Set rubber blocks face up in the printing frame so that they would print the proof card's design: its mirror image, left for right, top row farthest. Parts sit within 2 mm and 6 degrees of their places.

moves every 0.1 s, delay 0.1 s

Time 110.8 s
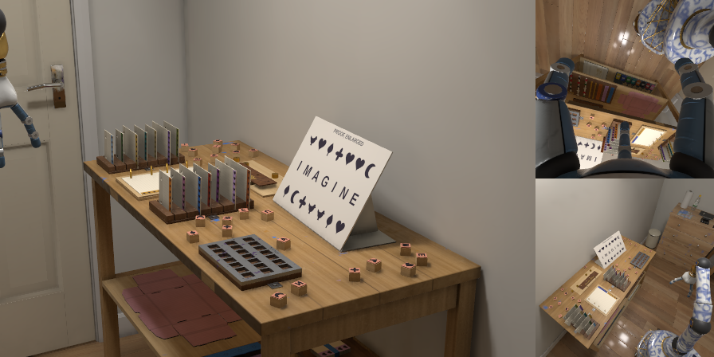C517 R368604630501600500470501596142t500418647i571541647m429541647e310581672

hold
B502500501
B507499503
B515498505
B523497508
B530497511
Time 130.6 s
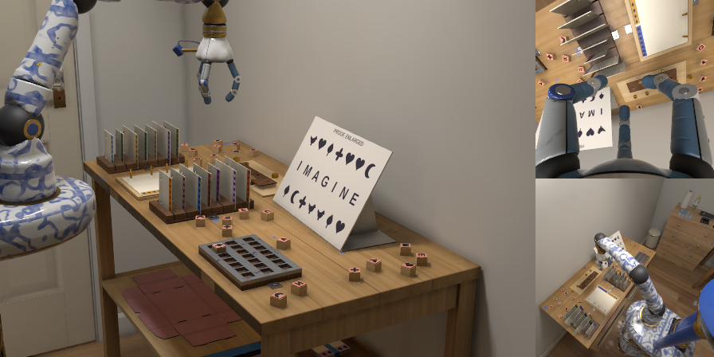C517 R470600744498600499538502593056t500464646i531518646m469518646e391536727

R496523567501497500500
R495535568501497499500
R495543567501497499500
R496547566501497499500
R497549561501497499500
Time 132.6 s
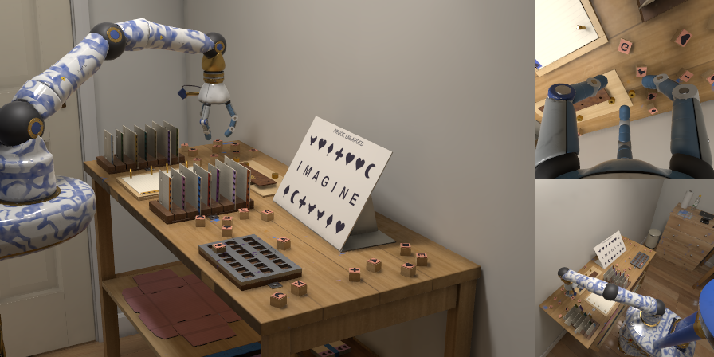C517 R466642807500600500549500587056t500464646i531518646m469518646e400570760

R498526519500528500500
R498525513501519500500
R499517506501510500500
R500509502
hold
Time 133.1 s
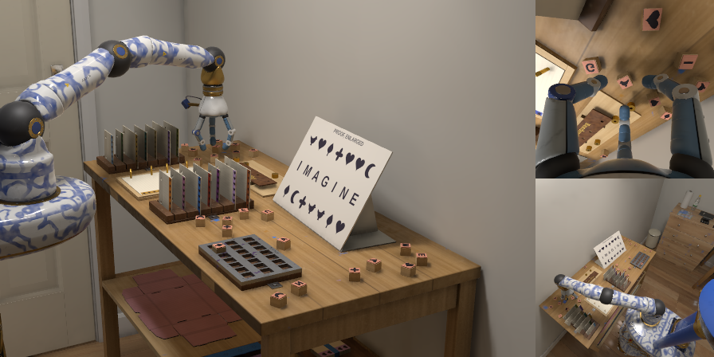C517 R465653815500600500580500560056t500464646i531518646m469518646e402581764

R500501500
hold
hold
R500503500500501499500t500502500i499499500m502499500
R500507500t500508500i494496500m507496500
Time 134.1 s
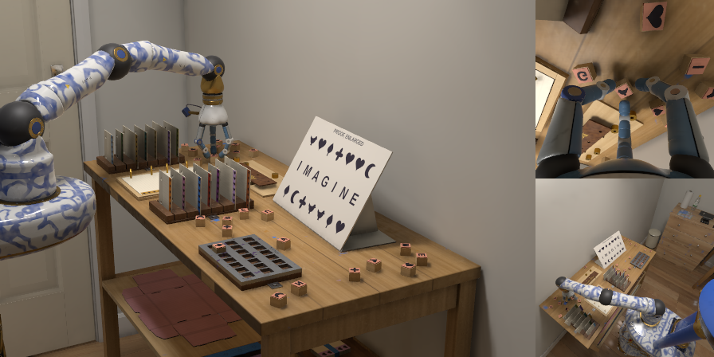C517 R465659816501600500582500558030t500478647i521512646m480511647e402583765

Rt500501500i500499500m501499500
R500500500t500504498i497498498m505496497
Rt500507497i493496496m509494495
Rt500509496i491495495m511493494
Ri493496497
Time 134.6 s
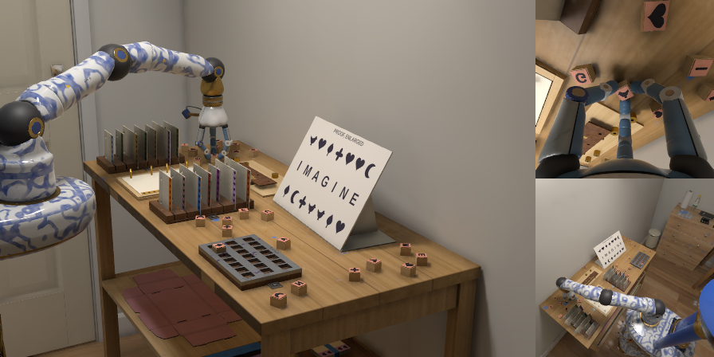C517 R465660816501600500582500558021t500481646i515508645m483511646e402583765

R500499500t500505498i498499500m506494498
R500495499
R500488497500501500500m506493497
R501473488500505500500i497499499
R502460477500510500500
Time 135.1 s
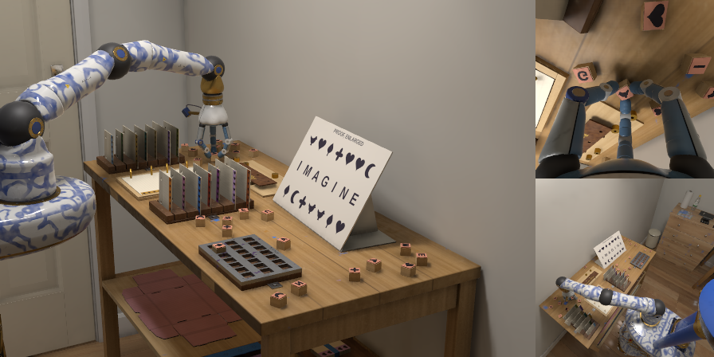C517 R465658815501600500582499558021t500482646i515508645m484511646e402582765

R503451459500517500500i496498498m506492496e483455486
R504448445500523499500
R505447437500527499500t500507497i495498498m507492496
R505450434500529499500t500508496i495497497m508492495
R506461433500529500500t500509496m509491495
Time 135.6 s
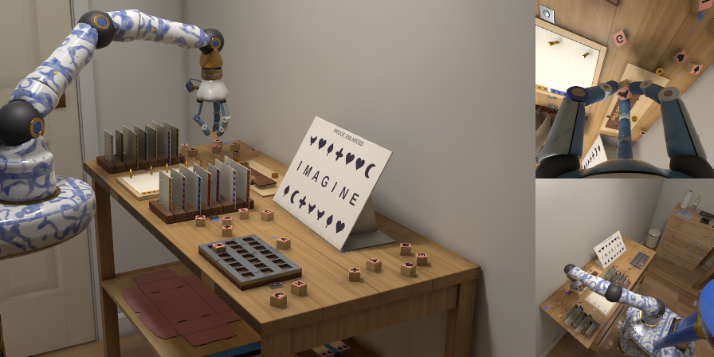C517 R467634793502600501596497529020t500481646i514508645m483510646e393559756

R506473432499529500500e488474478
R506486432499529500500
R505495433500529499500
R506499432500529499500
R506500432500528499500
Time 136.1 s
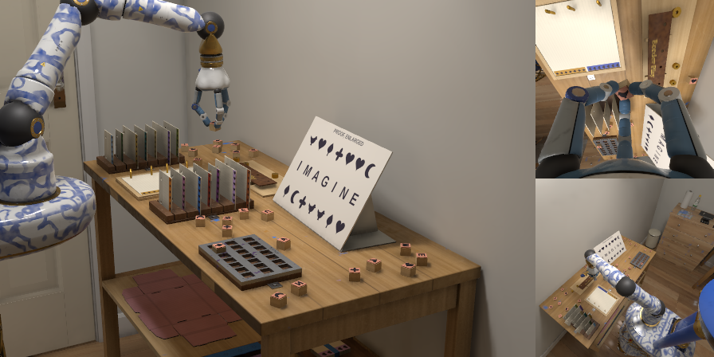C517 R469622759504600501597496477020t500481646i514508644m483510646e387544744

R506500433500528499500e503493487
R506500434501529499500e506496489
R506500434501529499500
R506500433501528499500
R506500433501528499500t500508497i497498499m507491495
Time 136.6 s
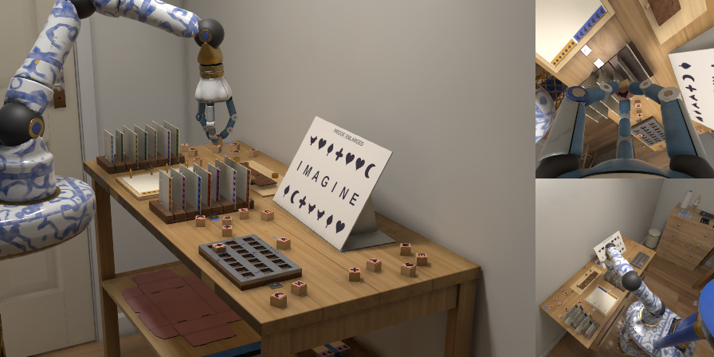C517 R472622724506600501573496432020t500481646i514508644m483510646e389540736

R506499434501528499500t500507498i498499500m506491496
R506499434501528499500t500506498i500499500m505492497e522506488
R506500434502528499500t500507497i498499499m507492496e526508487
R506500434502528499500t500508496i497498498m508491495e528510482
R506500434502529499500t500509496i495497498m509490495e529511478
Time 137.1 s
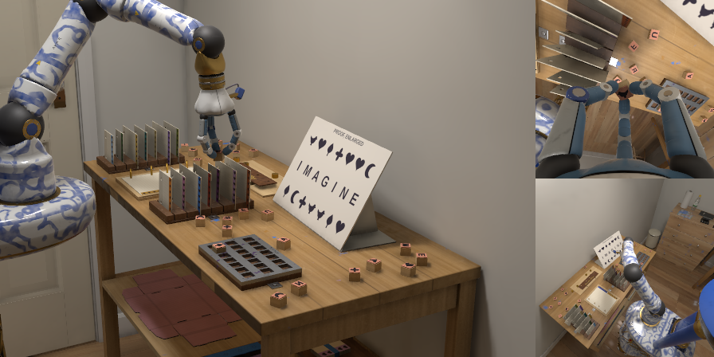C517 R474622689508600501531499405021t500481647i514508645m483509646e400541728

R506503434502528499500i496497498e531514475
R506509435502528499500
R506521434502528499500
R506531435502528498500
R506540438502526498500
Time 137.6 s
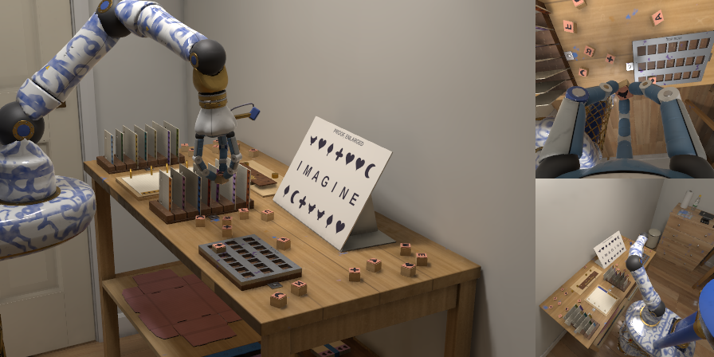C517 R477626654510600502479504402020t500481646i513508644m483509646e417550713

R505544444502523498500e531534464
R504543459501517499500
R503537476500511499500
R501524490
R501512498
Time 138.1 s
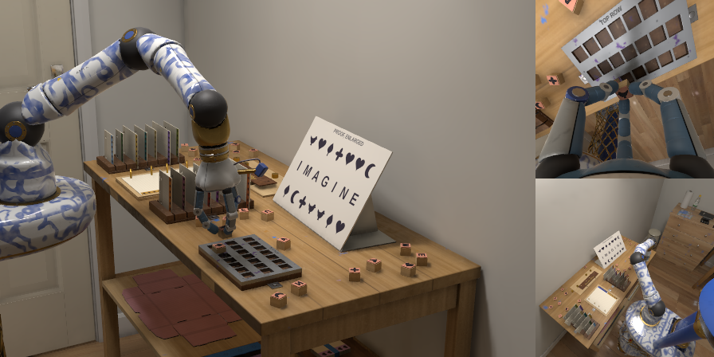C517 R479647629511599502446507416020t500481646i513508644m483509646e431565697

R500504501500500499500t500507497i500498499m508491495
R500501501t500506498i501499500m506493496
hold
Rt500507497
hold
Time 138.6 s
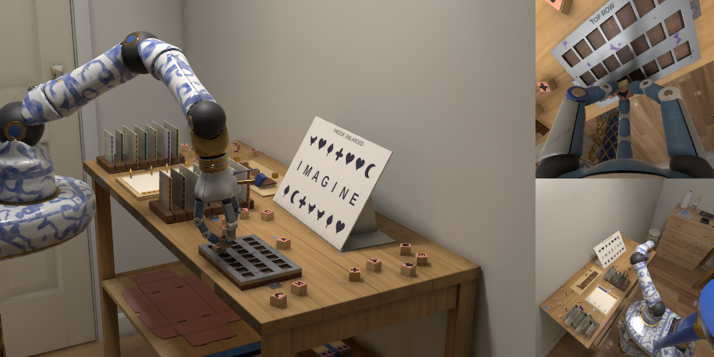C517 R479651628512599501445508417021t500481647i515507645m483509646e431566696

hold
R500501500500499503500
R501503500500498508500t500508497i499499500m507492496
R501504500500499509500m508492496
R500505500500499506500i498499499
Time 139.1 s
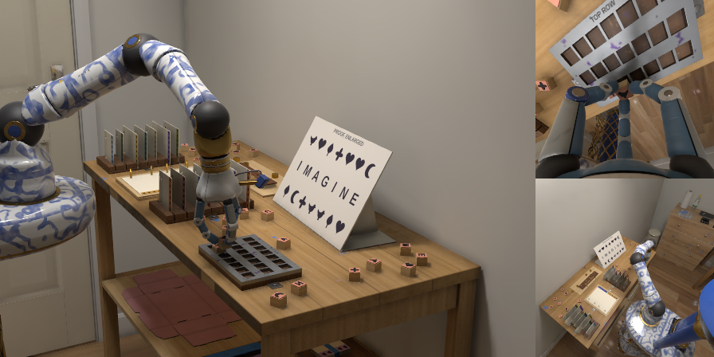C517 R479651628507600502446505416021t500481646i515507645m482509646e433568695

R500505500
R500506500500500500500m508491495
R500506500
R500506501
R500506500
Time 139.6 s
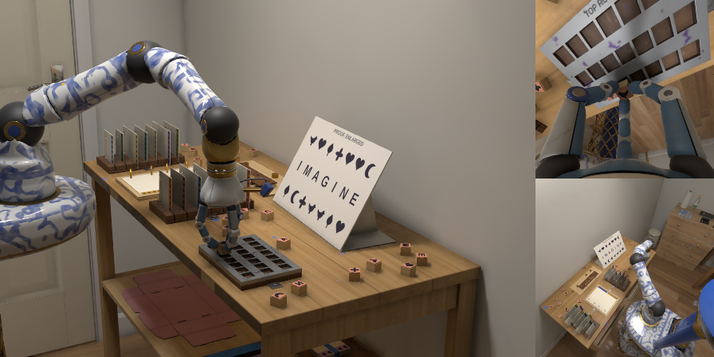C517 R479654628502600502446503416020t500481646i514507645m483510646e434571694

R500505500
R500505500
R500504500
R500503500
R500502500
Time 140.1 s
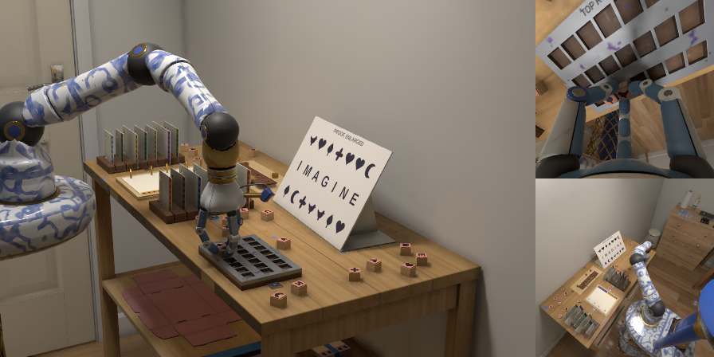C517 R479657628502600502446503416020t500481646i514507645m483510646e435572694

hold
hold
Rt500501499i503502500m502497499
Rt500497499m498501499
Rt500497499
Rt500497499i503501499m497501499
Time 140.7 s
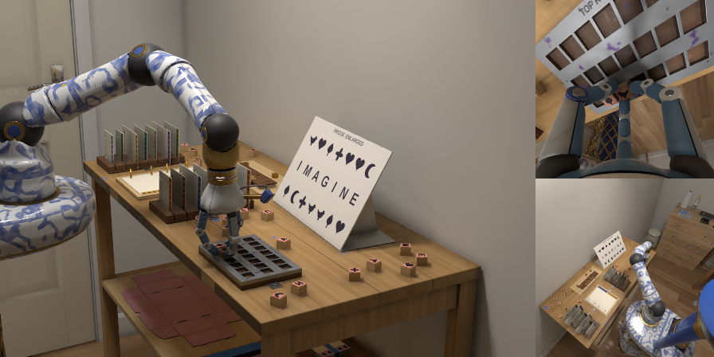C517 R479657628502600502446503416023t500480646i516509645m482510646e435573694

Rt500496499i503501499m496502500
Rt500495501i503502500m498501501
Ri504503502
Ri501502501
Ri501501501
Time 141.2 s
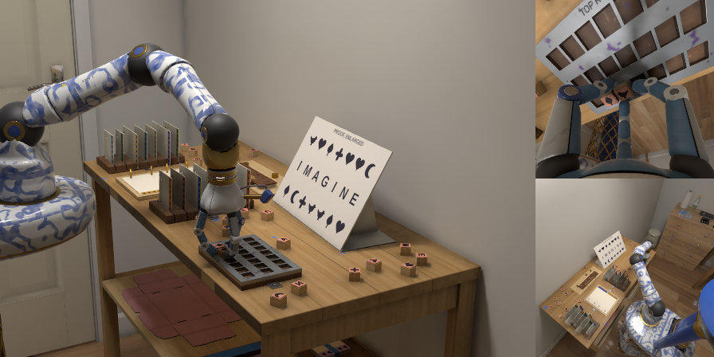C517 R479658628502600502446503416033t500474646i520511644m478512646e435573694

Ri500501501
Ri500500501
Ri500500501m500501500
R499499500t500498500i504502501m496503500
R499495503500499500500t500492500i509505500m491506500
R498488508500495500500t500491500i510506500m491505500
R496479525499486500500i507504500
R495474543499476500500m497502500e484473535
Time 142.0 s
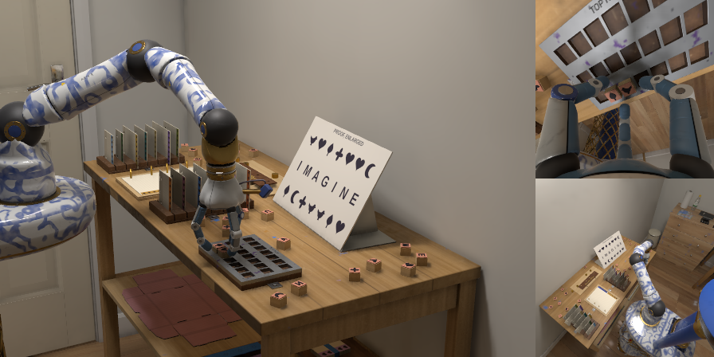C517 R478654631503600502451503413052t500465647i529517646m471517646e434571696

R499480555499464500500e482475538
R507491557499455501500e484482532
R520498546499451501500e492493517
R533499532499450501500e503505501
R548502513500451501500e516520482
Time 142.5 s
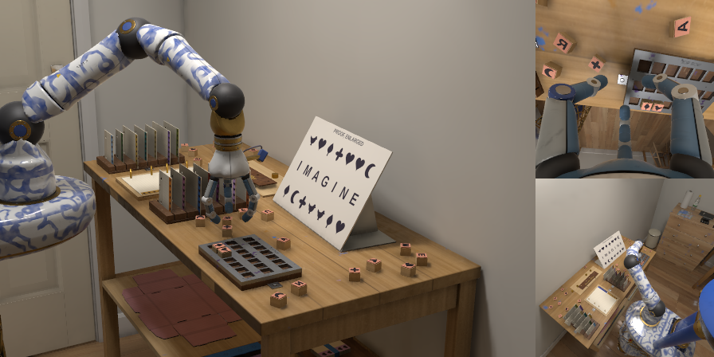C517 R483648656502600500520500402056t500464647i531518646m469518646e426560711

R557505499500454501500e525534467
R555512489500463501500
R545517486500472500500
R527516489501484499500
R511511494501494498500
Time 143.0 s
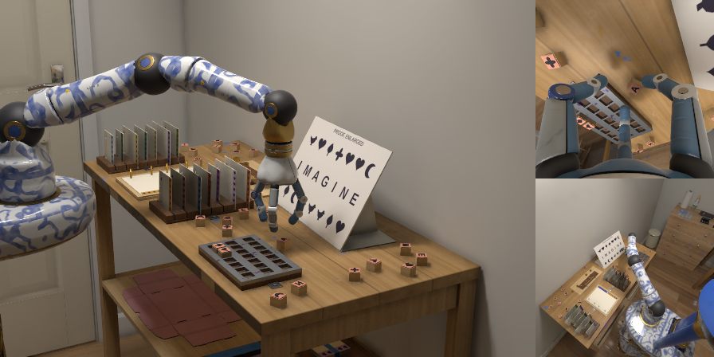C517 R508653653499600499578501437056t500464647i531518646m469518646e437578696

R503505498
hold
hold
hold
R500500499t500503500i498499500m502499500
R501501496500501500500t500505500i496498500m504497500
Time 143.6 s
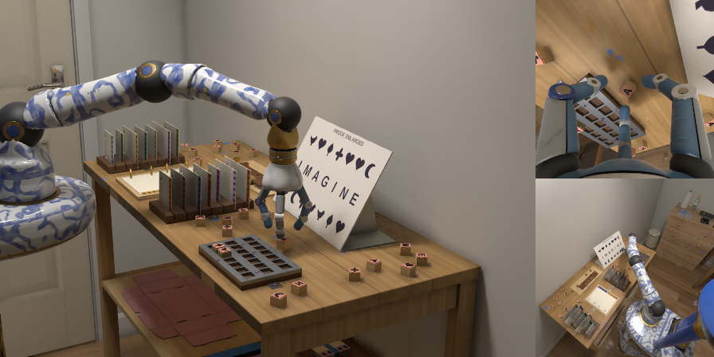C517 R509655653500600500579500438056t500464647i531518646m469518646e438582692

R501503494t500505500
R501505493500502500500t500505500i496498500m504497500
R501507495t500505500i496498500m504498500
R501508496i496498500m504498500
R500509498t500503499i496498499m504498499
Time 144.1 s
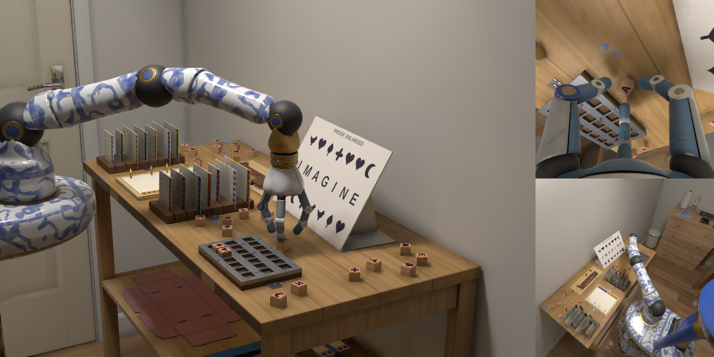C517 R510657650500600500577500437043t500471646i526515646m474515646e439584690

R500509499t500501500i499499500m501499500
R500506500t500502499i498498499m503499499
R500503500t500505499i494496498m506496498
Rt500499501i500500501m500500501
Rt500498501m498501501
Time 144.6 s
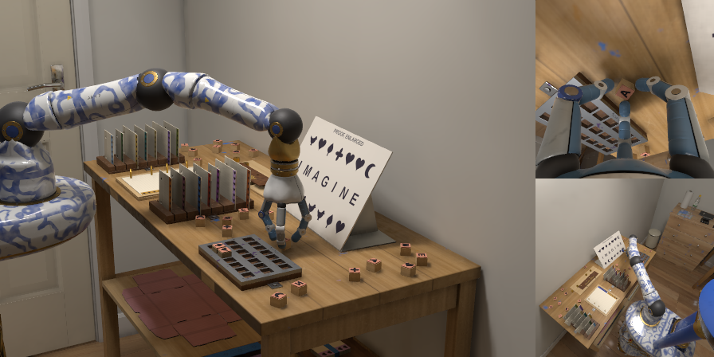C517 R510660649500600500577500437034t500475646i522512645m479512645e439586689

hold
hold
Rt500505500i495497500m504498500
Rm504498500
R500500500t500505500i495497500m504498500
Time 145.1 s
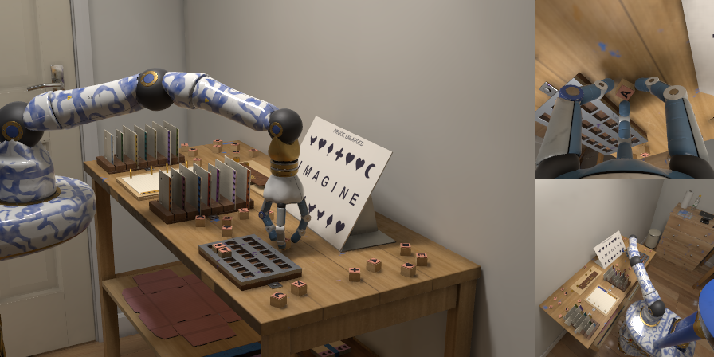C517 R510660649500600500577500437033t500476647i521512647m479512646e439586689

Rt500505500i495497500m504498500
Rt500504500m504498500
Rt500501500i498499499m501499500
Rt500502498i494497496m505497497
Rt500506497i490495494m509495495
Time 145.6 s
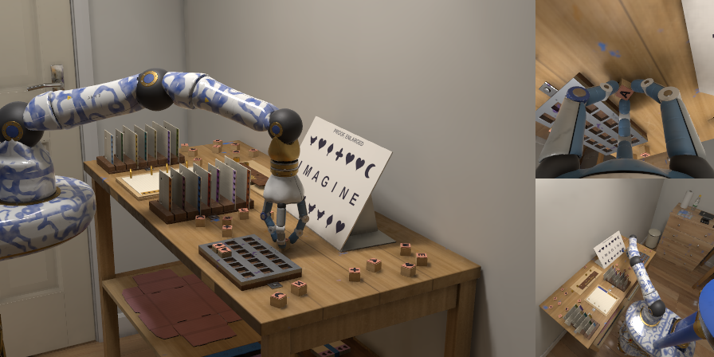C517 R510660649500600500577500437024t500481647i517509647m482510647e439586689

Rt500507496i489494494m511495494
Rt500506497i490495495m510496495
Rt500504498i489497496
Rt500502499m510497496
hold
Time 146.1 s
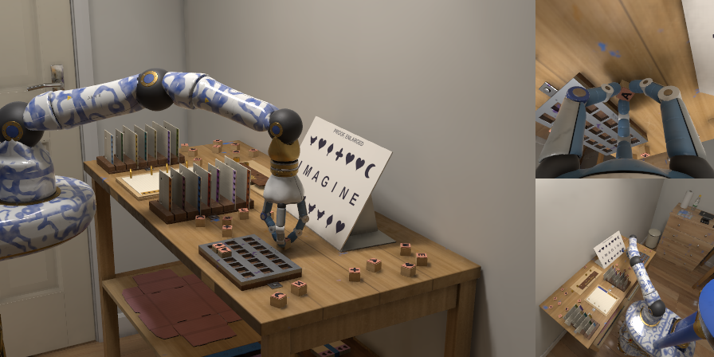C517 R510660649500600500577500437018t500485644i516507645m483508645e439586689

R500497500500501500500
R499491499500502500500i489498495
R497482495500510500500m511498496
R495472490500521500500i488499495
R492472484499534500500
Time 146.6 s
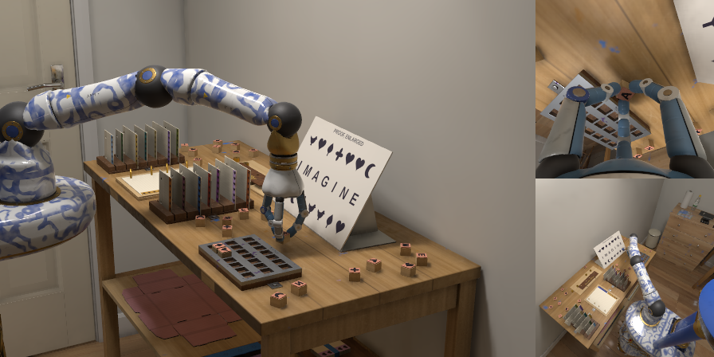C517 R509655648500600500571500429019t500485644i516507645m483508645e439584689

R488481478499545500500
R486492475500551500500
R486497474500553500500e500501495
R486499473499554500500m512498495
R487500474499554500500t500502500
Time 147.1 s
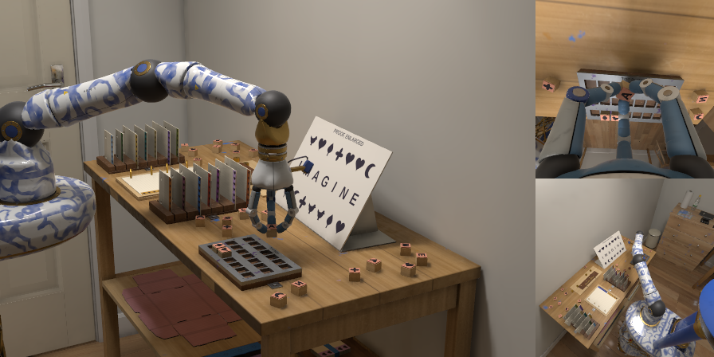C517 R503648636500600500494500400019t500485644i515507645m482508646e437580686

R486501474499554500500
R486502474499553499500
R488505477499547499500
R491510483499538499500
R494513488499525500500t500501499i488499495
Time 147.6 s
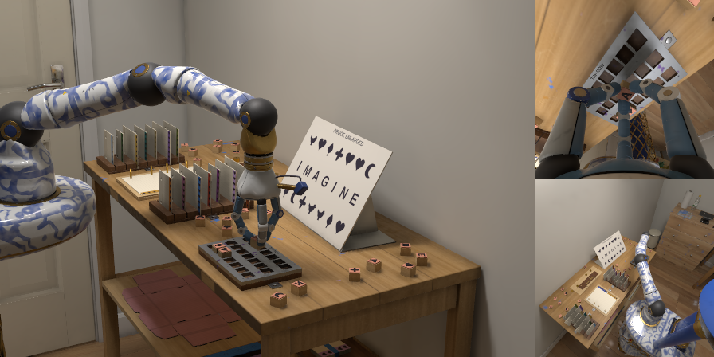C517 R496650624500600499417500444019t500485645i515507645m482509646e437581682

R497510494499512500500
R498506498500504500500
hold
hold
Rt500501500m512499495
hold
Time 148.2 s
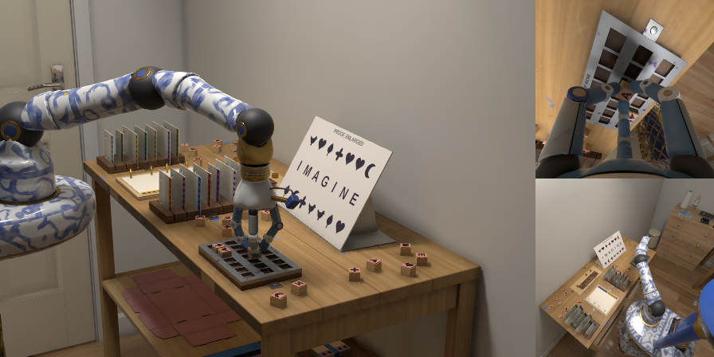C517 R494654621500600499409500459019t500485644i515507645m482508646e437583681

R501501500499499502500
R501503501498496504500
R501505501498496505500
R501505501
R500505500500499501500
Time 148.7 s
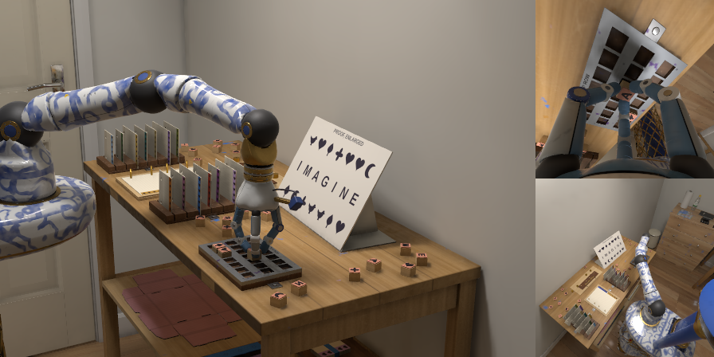C517 R495655622496600496411495456019t500485645i515507645m482509645e438586680

R500505500i487500495
R500504500
R500503500e502505502
R500502500t499500500
hold
